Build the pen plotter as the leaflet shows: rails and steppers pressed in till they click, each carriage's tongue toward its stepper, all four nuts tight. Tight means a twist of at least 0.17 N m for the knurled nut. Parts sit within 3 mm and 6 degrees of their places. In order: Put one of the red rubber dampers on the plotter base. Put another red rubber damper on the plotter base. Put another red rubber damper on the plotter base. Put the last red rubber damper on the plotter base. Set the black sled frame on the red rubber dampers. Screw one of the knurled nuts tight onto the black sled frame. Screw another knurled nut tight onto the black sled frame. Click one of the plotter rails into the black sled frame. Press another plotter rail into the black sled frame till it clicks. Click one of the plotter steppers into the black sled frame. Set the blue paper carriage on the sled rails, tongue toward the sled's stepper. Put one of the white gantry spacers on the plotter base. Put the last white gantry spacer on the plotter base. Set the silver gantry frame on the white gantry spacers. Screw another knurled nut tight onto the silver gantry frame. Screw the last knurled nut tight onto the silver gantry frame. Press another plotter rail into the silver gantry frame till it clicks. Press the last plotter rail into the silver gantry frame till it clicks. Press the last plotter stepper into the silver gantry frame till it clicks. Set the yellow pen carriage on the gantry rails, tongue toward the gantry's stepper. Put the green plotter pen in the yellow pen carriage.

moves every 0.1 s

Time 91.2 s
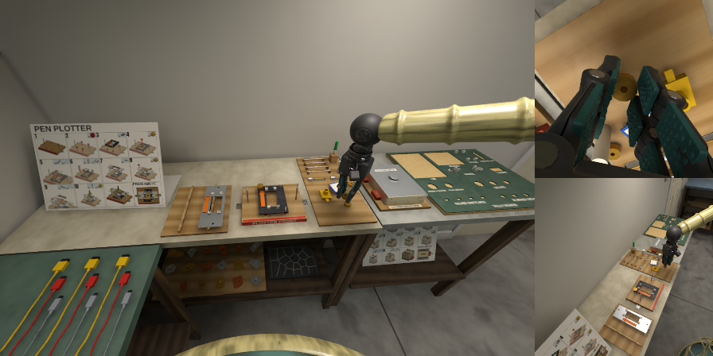C539 R565619375501600500419500559020e653524301 E497539

R449496492500462501500e475493527
R459496494499464501500e480496522
R466498495499464501500e484500519
R460499494500462501500e479499523
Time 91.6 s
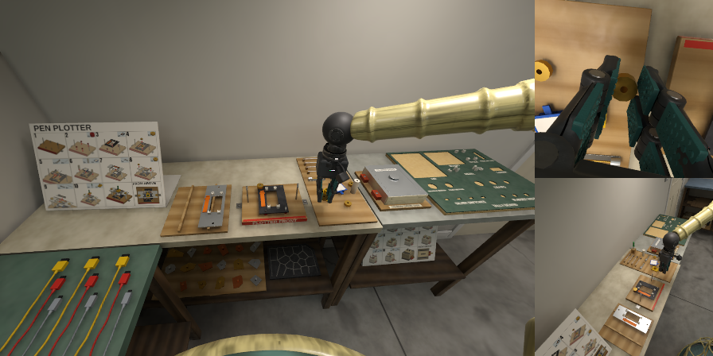C539 R547617372501600500400501506020e643521312 E497539

R449499492500461501500e470496529
R446499492500460500500e467497530
R451500492500461500500e469500527
R462502494500466501500e476503522
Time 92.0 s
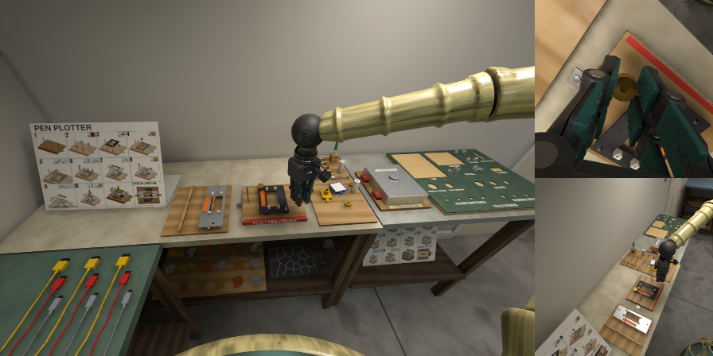C539 R525617369501600500414501449020e630520324 E497539

R472504496500473501500e483505517
R483505497500481501500
R491505498500489501500
R497502499500495501500
